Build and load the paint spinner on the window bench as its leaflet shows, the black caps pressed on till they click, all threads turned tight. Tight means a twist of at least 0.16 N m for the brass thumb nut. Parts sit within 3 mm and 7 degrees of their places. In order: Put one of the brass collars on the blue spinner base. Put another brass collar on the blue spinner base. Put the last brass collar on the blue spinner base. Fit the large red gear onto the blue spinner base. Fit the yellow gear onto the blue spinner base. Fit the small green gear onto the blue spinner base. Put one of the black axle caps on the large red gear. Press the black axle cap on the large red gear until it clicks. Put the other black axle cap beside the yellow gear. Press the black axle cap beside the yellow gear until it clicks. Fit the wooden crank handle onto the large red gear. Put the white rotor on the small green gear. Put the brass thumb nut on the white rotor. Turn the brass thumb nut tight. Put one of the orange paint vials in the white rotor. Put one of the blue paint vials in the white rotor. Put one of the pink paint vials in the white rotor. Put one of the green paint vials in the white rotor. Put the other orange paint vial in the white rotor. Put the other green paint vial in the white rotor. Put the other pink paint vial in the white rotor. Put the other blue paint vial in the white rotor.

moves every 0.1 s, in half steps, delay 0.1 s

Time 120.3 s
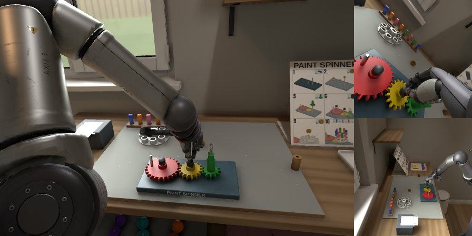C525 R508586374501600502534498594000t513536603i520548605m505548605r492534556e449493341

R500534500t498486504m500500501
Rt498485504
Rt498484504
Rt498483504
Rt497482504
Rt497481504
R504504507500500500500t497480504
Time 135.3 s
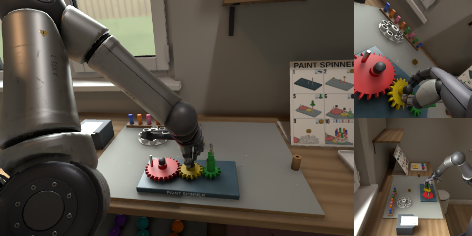C525 R508589374500600501534500594026t513520605i520559606m506559605r492534555e450494342

R500472500t500507498i500496499m499497499
R498476500t500503500i500498500m499498500
R498484500t500508498i500496499m500496499r500500499
Rt501514496i499493498m500493498r500500498
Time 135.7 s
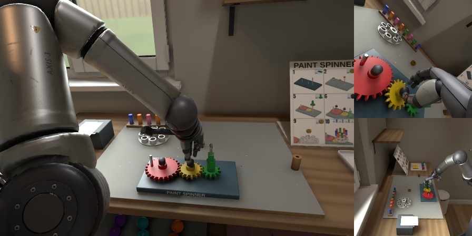C525 R508586374500600501534499594020t513524604i520556605m505557605r492534555e450492340

Rt500498500i500501500m500500501r500500501
Rt500498502i500499501m500498501r500500501
Rt499496502i501499501m500497501
Rt500501501m500495500
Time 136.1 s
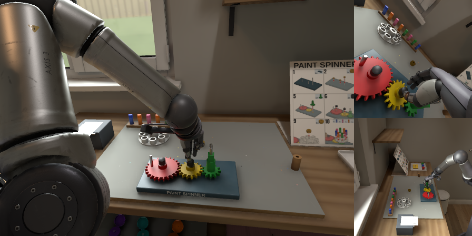C525 R508585374500600501534500594015t513527604i520554605m505554605r492534555e449492339

Rt500504500i500495500m500495500
Rt500503499i499498499m500499499
Rt501513496i499494498m500494497r500500498
Rt500503499i500498499m500498499r500501500
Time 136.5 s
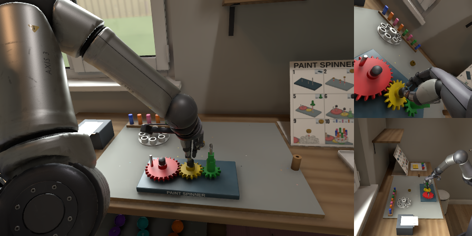C525 R508585374500600501534499594007t513529604i520550605m505549605r492534555e449492339

Rt501512496i499494499m500493498r500500499
Rt502518491i498490497m499491496r500500498
Rt503522488i498488495m499489494
Rt499493503i501503501m500503502r500500501
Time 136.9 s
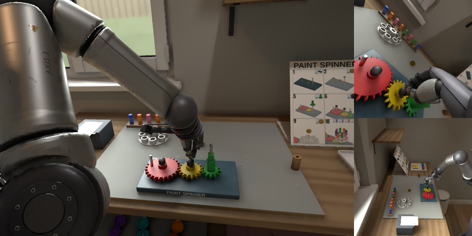C525 R508585374500600501534499594000t513540601i519545604m505543603r492534553e449492339

R498502500t499490504m500506503r500500503
R498506500t499490504m500506503
R499512498m500503501r500500501
R499514498
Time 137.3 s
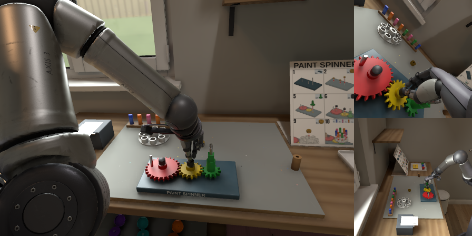C525 R508586374500600501534499594003t513532604i520548605m505547605r492534556e450492339

R499518498
R500520500
R500524500
R500524502
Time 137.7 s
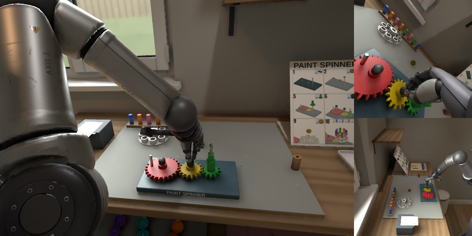C525 R508586374500600501534499594005t512531604i520548605m505548605r492534555e450493340

R500526502t500499501
R500528502
R500530502
R499534504t500498501m500498500
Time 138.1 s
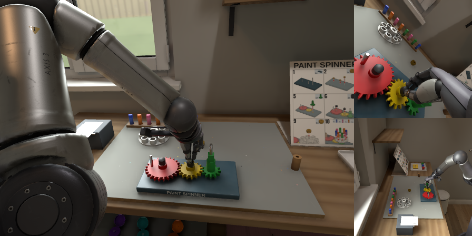C525 R508586373500600501534499594005t512532604i520548605m505549606r492534555e450493341

hold
R501534504
Rt501497501i500499501m500497499
hold
R504504507500500500500t501496501
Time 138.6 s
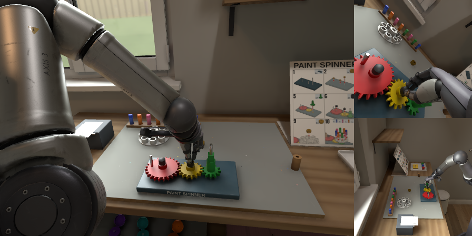C525 R508586373501600502534498594005t512532604i520548605m505549606r492534555e450493341

hold
R502506507500500500500
R501506502i500501500m500500499
Ri500501499m500501500
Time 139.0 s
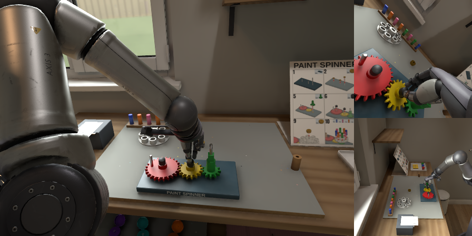C525 R508586374500600501534499594007t513528605i520547606m505547605r492534555e450493340

R500506500t501500501
R500504500m500501501
R498502500t500501500
R498502500t500501500m500501500
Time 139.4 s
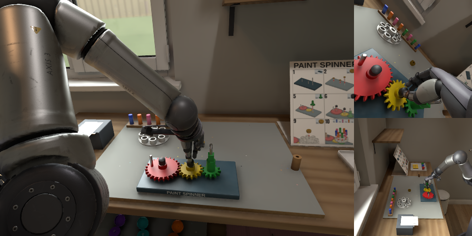C525 R509586374500600501534499594007t513529605i520548605m505548605r492534555e450493340

R498500500
R498498500
hold
R499498498t499500500m500499500
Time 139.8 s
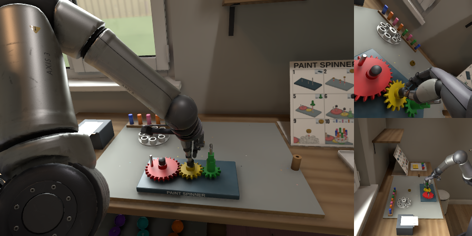C525 R508586374500600501534499594006t513530605i520548605m505548605r492534555e450492340

R497498495
R496496493498500501500t499495500i500505500m500505500
Rt500488499i500510500m500511500
Rt500486499
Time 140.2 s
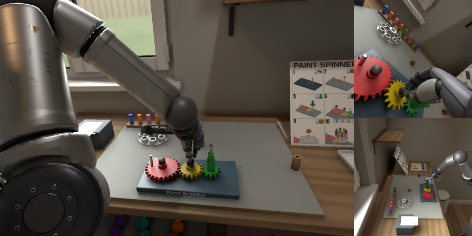C525 R508585374500600501534499594007t512530605i520549605m505549605r492534555e449492339

Rt500492499
Rt500498500
hold
hold
Rt500501500
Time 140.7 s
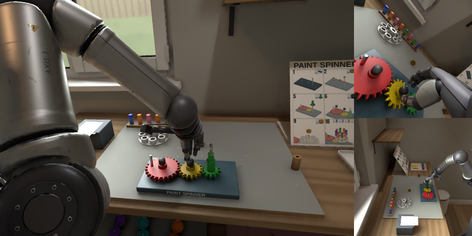C525 R508585374500600500534500594027t512519604i520558605m505559605r492534555e449492339

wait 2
R496510499
R496522501
R498526501500500498500t500502500m500499500r500500499
R498522501t500499500i500501500m501500500r500499500
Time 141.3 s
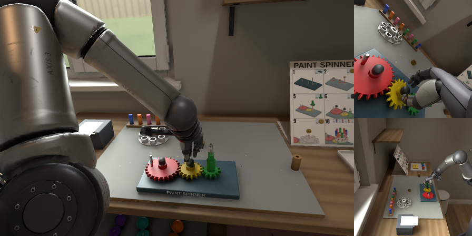C525 R508587374500600500534500594026t512520604i520558605m505559605r492534555e450492340

R498514500t500501500i500499500m500499500r500500499
Ri500499500r500500501
hold
Rt500503500i500497500m500496500
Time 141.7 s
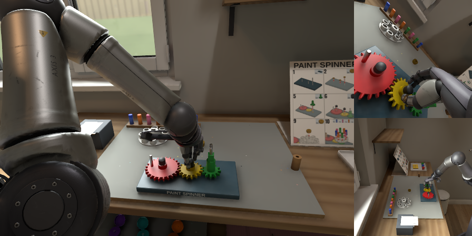C525 R508589374500600500534500594025t513521604i520558605m505558605r492534555e450494342

Rt500504500i500496500m500495500
Ri500496500m500495500
Rt500504500i500496500m500495500
Rt500499500i500496500m500495500
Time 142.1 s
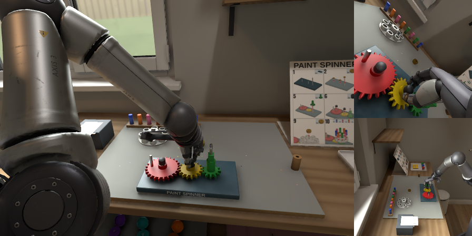C525 R508590374500600500534500594017t513524604i520554605m505553605r492534556e450495343

Ri500496500m500495500
Ri500495500m500500499
Ri500495500
Rt500502500i499500500m500498499
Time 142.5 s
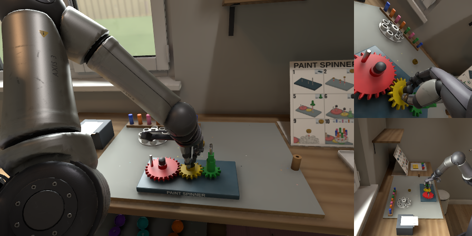C525 R508589374500600500534500594016t513522604i520550606m505551605r492534556e450494343

Rt500503500i499500500r500500499
Ri499500499r500500498
R499496498
R499492498
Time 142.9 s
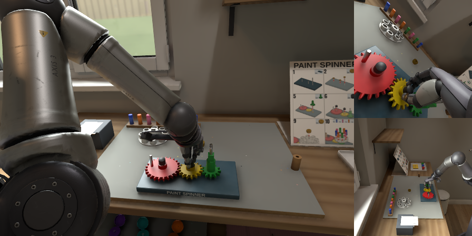C525 R508589374500600500534500594015t513523605i520550605m505550605r492534555e450494342

R499490498r500500499
R498490500
R498492500
hold
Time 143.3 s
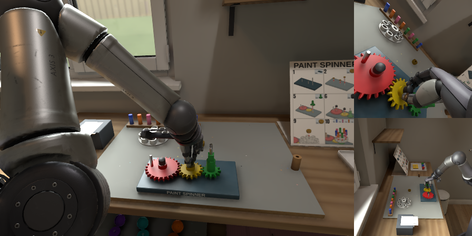C525 R508588374500600500534500594015t513523605i520550605m505551605r492534553e450494342

hold
hold
hold
R499504498t500506498i500497499m500496498r500501499
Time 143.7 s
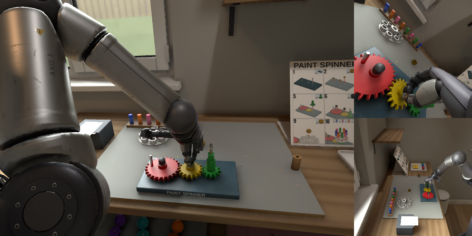C525 R508588374500600500534500594015t513523605i520550605m505550605r492534553e450494341

R499508498t500505499m500497499
Rt500501500i500499500m500499500r500500499
Rt500498500i500501500m500501500r500499501
Rt500497500i500503500m500503500
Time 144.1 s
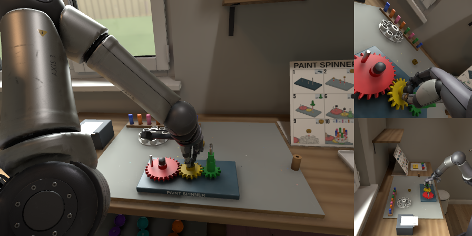C525 R508589374500600500534500594015t513523605i520550605m506551606r492534552e450494342

Rt500496500i500504500m500504500
Rt500495500i500505500m500505500
Rt500499500i500506500m500506500r500500501
hold
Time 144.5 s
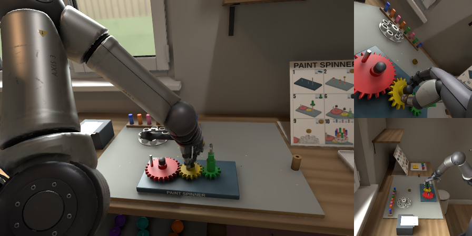C525 R508589374500600500534500594024t513518605i520555605m506555605r492533554e450494342

Rr500500501
Rt500501500r500500501
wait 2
R498488500i500501500
R498478500t500503500i500498500m500497500
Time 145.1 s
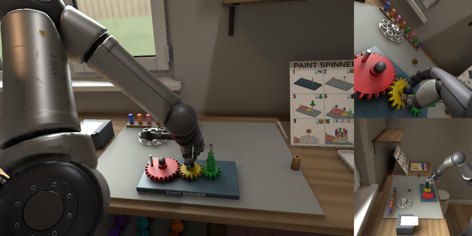C525 R508589374500600500534500594026t513520605i520558605m506559605r492533555e450494342

R498474500t500508499i499497500m500496499
R499476498t500502500i500498500m500498500
R499482498t501509498i499497500m499496499
Rt500498500i501500500m500501500
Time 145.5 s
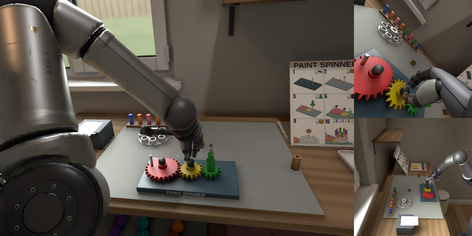C525 R508586374500600500534500594019t513524604i520556605m506556605r492533555e449492340

Rm500501500
Rt499500501i500497500m500497500
Ri500496500
Rt500504500i500496500
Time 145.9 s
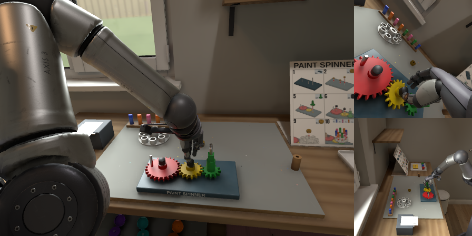C525 R508585374500600500534500594017t513525604i520554605m505554605r492533555e449492339

Rt500505500i500495500m500496500
Rt500501500i500499500m500500501
Rt501508498i499497499m500497499
Rt500502500i500498500m500497500
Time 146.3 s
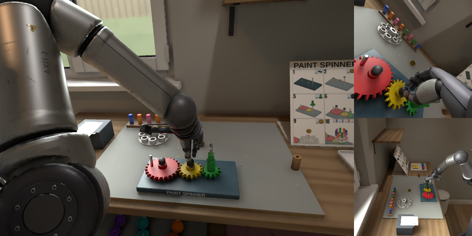C525 R508585374500600500534500594009t513529604i520550605m505551605r492533555e449492339

Rt501510497i499495499m500495498
Rt502518492i498490497m499491496r500500498
Rt500502499i500499499m500499499r500501500
R498500500t501507498i500496499m500497499r500501499
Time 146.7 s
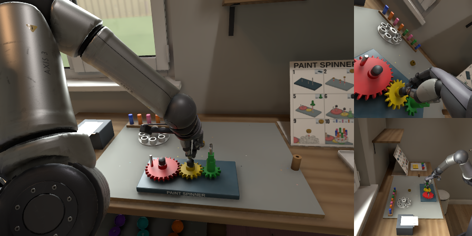C525 R508585374500600500534500594000t514538602i519546604m505545603r492533555e449492339

R498504500t500493503i501502501m501504502r500500501
R498508500t500496501i500501500m500502501r500500499
R498512500t499493502i500502501m500503502r500500501
R498514500r500500501
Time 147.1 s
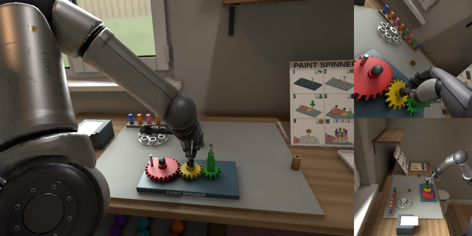C525 R508585374500600500534499594000t513536603i520547605m505547604r492534554e449492339

R498518500t499494502
R498522500t499493503
R500526500t499492503
R500528500t499491503
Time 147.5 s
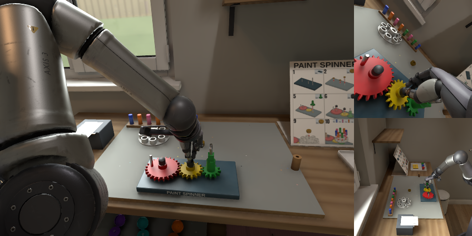C525 R508586374501600501534499594001t513535603i520548606m505548605r492534555e449493340

R500530500
R500532500t498490503
R500536500
R500538500t498489503
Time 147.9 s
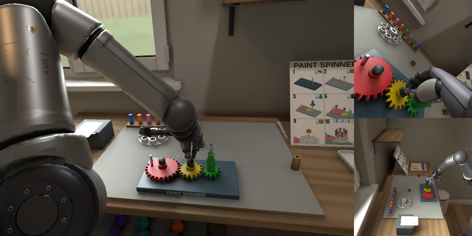C525 R508586374501600502534498594000t513535603i520548606m505548605r492534555e450493341

Rt498487503m501500500
Rt498486503
Rt498485503
Rm500499501
Rt497484504
Rt499495502i500498499m500499500
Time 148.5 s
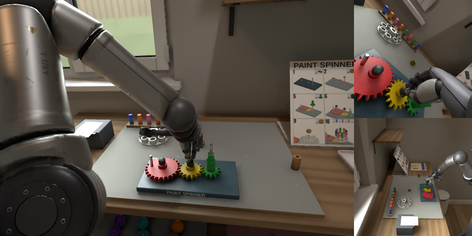C525 R508586374501600502534498594001t514534603i520548606m506548605r492534555e450493341

Rt500503499i499495498m500497498r500500498
R504504507500500500500t500506498i499495498m499496498
Rr500500497
R504504507500500500500t499501500m500496499
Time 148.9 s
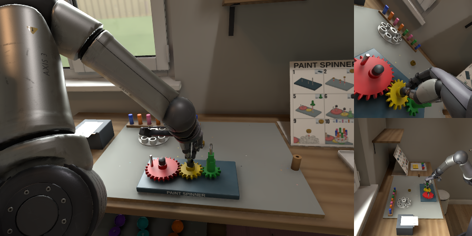C525 R508586374501600502534498594000t514535602i519546605m506549605r492534554e450493341

R503504505t500503499i500499500m500499500r500500498
Rt500502500r500500498
Rt499496502i501503501m500503502r500500503
Rt499495502
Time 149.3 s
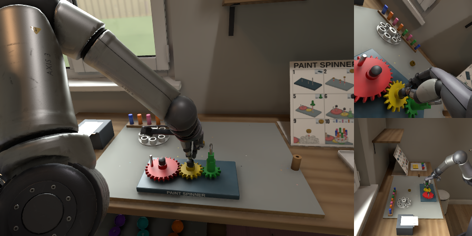C525 R508586375501600502534498594000t514536602i519545605m505545604r492534551e450493340

R500508500t499498502i500497501m500497501r500500504
R500512500t499500501
R499516498t498486502i500508500m500509500
Rt498479501i500510499m500515500
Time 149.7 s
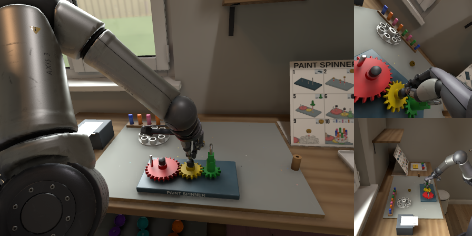C525 R508586375501600502534498594000t514537603i520545606m505544605r492534555e450493340

Rt498476501i500513499
Rt498475501
Rt498475502m500502500
Rt498478502
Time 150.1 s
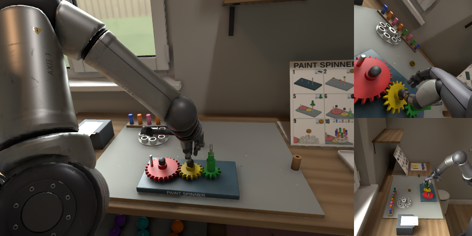C525 R508587375501600502534498594026t513520603i520558605m505559605r492534556e450493341

Rt500500501
Rt501510501
hold
Rt501508500
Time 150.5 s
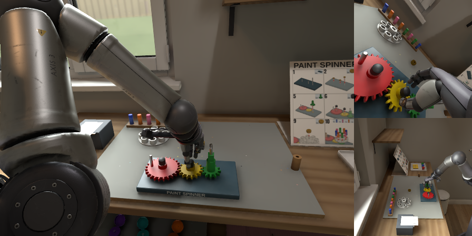C525 R508588375501600502534498594032t512514605i520559605m505559605r492534556e450494342

hold
hold
Rt500501500
hold
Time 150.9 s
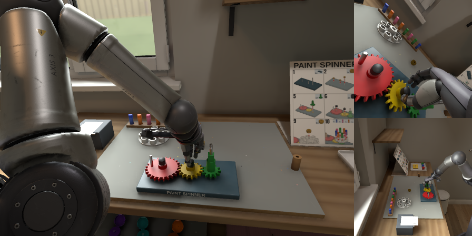C525 R508588375501600502534498594027t513519605i520559605m505559605r492534556e450494342

R497502497498500501500
R495504495t500502500i500499500m500499500
R495506495t500501500
R495508495
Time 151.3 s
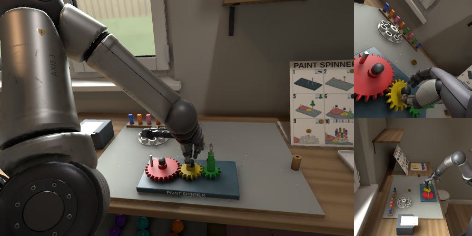C525 R508588374500600501534499594026t513520605i520558605m505558605r492534556e450494342

hold
hold
hold
Rt500505500i500495500m500495500
hold
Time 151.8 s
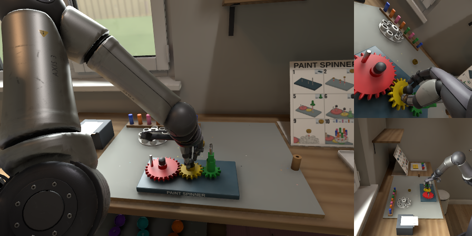C525 R508589374500600501534499594025t513520605i520558605m505558605r492534556e450494342

Rt500505500i500494500m500495500
Rt500501500i500494500m500495500
Ri500494500m500495500
Ri500499500m500497500
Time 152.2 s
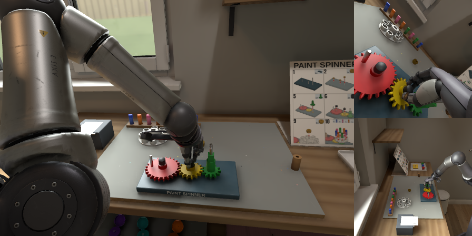C525 R508589374500600501534499594016t513524605i520552606m505552606r492534556e450494342

Rt500505499i499499499m500500499r500500499
Rm500500499
R498498500r500500498
R498496500
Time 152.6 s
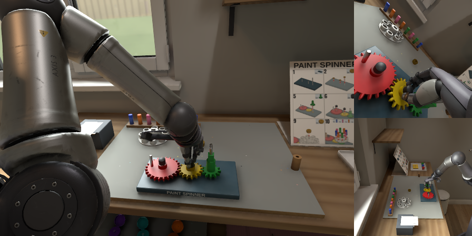C525 R508589374500600501534499594015t513523605i520550606m505551606r492534555e450494342

R498492500
R498490500
R498490500
hold
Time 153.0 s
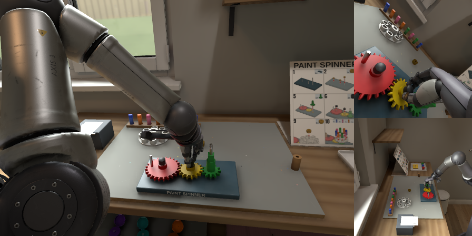C525 R508589374500600501534499594015t513524605i520551605m505552605r492534554e450494342

hold
hold
hold
R498502500t501508498i500497499m500497499r500500499
R498506500
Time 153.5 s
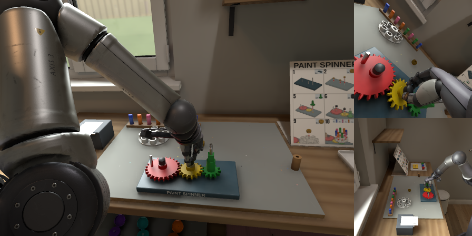C525 R508588374500600501534499594015t513524605i520551605m505552605r492534554e450494341

Rt500502500i500499500m500499500
R500504500t500498500i500501500m500501500r500500501
Rt500497500i500503500m500503500r500500501
Rt500496500i500504500m500504500
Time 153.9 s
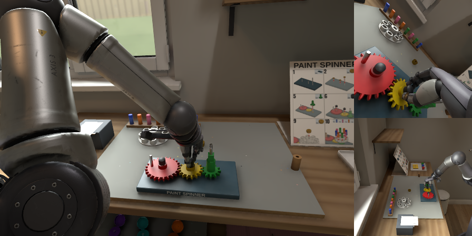C525 R508589374500600501534499594015t513524605i520551605m505552606r492534553e450494342

Rt500496500i500505500m500505500
Ri500506500m500505500r500500501
Rt500499500
Rr500500501
